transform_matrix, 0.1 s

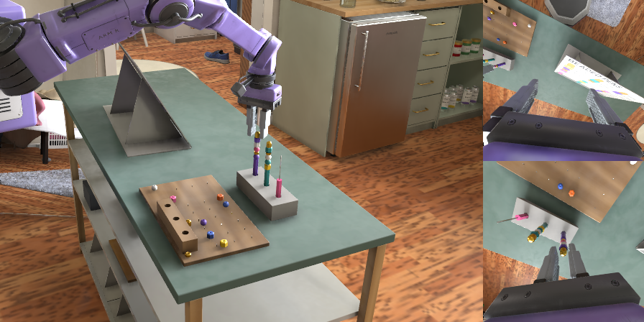R 646 -297 165, 0 0 -100, -40 92 0, 22. L 562 43 402, 0 0 -100, 0 100 0, 94. Base. Camera -214 -1241 721, 58 68 -45, 77 -64 4
right matrix: -0.917 -0.400 -0.002 0.646 -0.400 0.917 0.001 -0.297 0.002 0.002 -1.000 0.165; gripper: 0.022
left matrix: -1.000 0.004 0.004 0.562 0.004 1.000 0.003 0.043 -0.004 0.003 -1.000 0.402; gripper: 0.094
base: 0.000 0.000 0.000

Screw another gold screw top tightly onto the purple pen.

right matrix: -0.439 -0.898 0.003 0.645 -0.898 0.439 0.001 -0.297 -0.003 -0.002 -1.000 0.165
left matrix: -1.000 0.005 0.002 0.562 0.005 1.000 0.005 0.043 -0.002 0.005 -1.000 0.402
